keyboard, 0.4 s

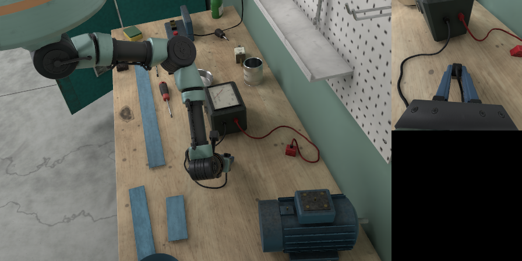R -13 905 806, 24 66 71, 94 0 -33, 22. Camera 924, -8 69 72, 99 12 0

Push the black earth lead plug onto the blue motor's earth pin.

> r10 s1 x21
